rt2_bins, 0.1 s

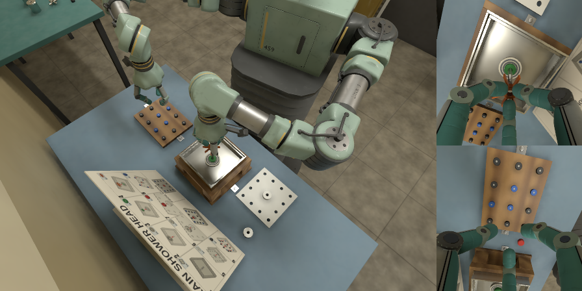R 402 -308 171, 0 0 -100, -82 57 0, 35, tips 0 -26 147, 22 13 147, -22 12 147. L 456 -47 173, 0 0 -100, 74 67 0, 14, tips 0 13 144, 13 -3 143, -16 -9 146. Base. Camera 744 160 818, -40 -26 -88, -52 85 -1

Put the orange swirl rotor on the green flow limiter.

0 128 128 128 128 128 128 192 128 128 128 128 128 128 128 128 128 128 128 125 128 128 118 255 128 128 128 128 128 128 128 128 128 128 128 128
